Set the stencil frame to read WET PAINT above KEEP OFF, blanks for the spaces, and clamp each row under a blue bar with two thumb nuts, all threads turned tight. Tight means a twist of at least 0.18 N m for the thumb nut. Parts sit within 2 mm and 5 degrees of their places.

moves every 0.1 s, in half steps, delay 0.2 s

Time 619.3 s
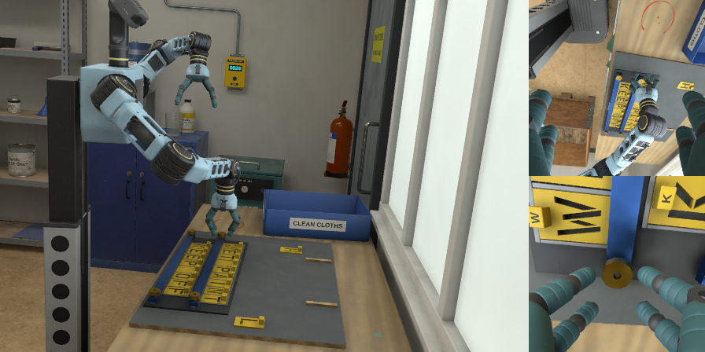C513 R473646680498600508401499489036t518474631i519526631m481526631r481474631e441576608 L440549738503594466600500509112t519566631i519434631m481434631r481566631e394511817

hold
R498500498
hold
R498500498500502500500t500505500i500494500m500495500r500505500
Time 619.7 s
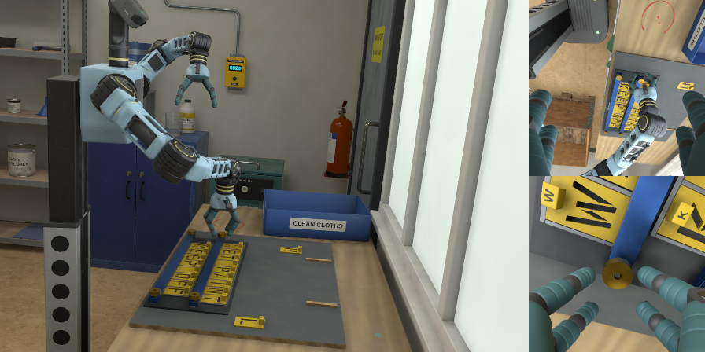C513 R472646680496600507404499471036t518474631i519526631m481526631r481474631e442575608 L440549738503594466600500509112t519566631i519434631m481434631r481566631e394511817

R500500498500506500500t500511500i500488500m500489500r500511500
R500500500500512500500t500506500i500494500m500494500r500506500
R500498500500514500500t500506498i500490497m500490497r500510497
R500498500500516500500t500512495i500479491m500480492r500519492
R504498499502530500500t500520491i500468483m500470484r500529484
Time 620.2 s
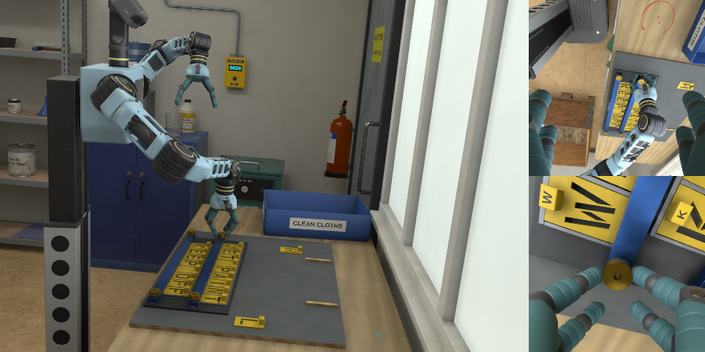C513 R472647680496600507404498473022t518481631i519520631m481519631r481481631e442575608 L440549738503594466600500509112t519566631i519434631m481434631r481566631e394511817

R508498500502554500500t500520490i500467481m500475485r500525485
R514498499500590500500t500522490i500465481m500480488r500520489e494508499
R518498496500620500500m500481489
R519498492500638498500
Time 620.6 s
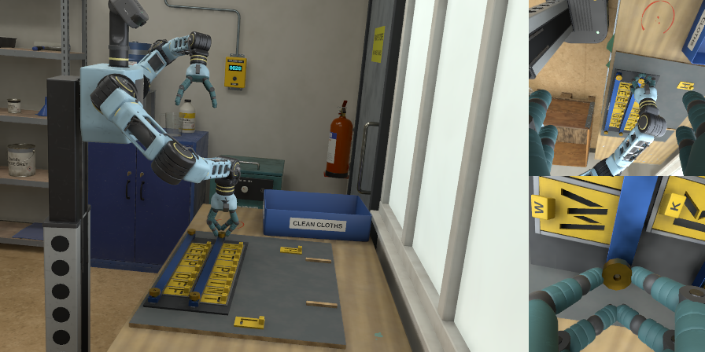C513 R473647680497600508401498489019t518483629i519518630m481505625r481495625e441576608 L440549738503594466600500509112t519566631i519434631m481434631r481566631e394511817

R518498488500648498500
R515498483500650498500
R512498479500652500500t500520492i500467482m500482489r500518489
R508498478500652500500
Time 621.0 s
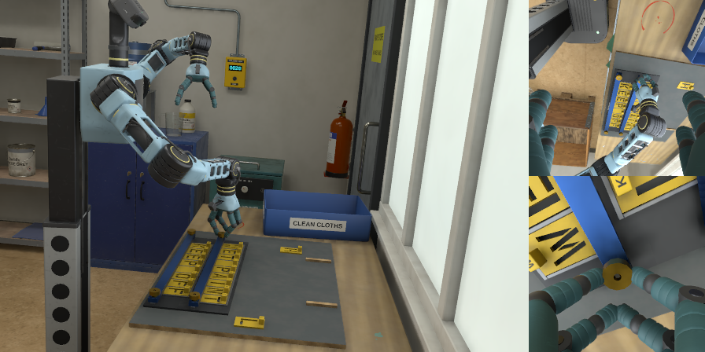C513 R476647679503600508417498556018t518483629i519518631m481505626r481495626e439579608 L440548738503594466600500509112t519566631i519434631m481434631r481566631e394511817

R503498477500652500500t500519492i500468483m500483490r500516490
R499498476498652500500i500469484r500516491
R495498477498648500500m500484491r500515491
R491498479498636500500t501518492
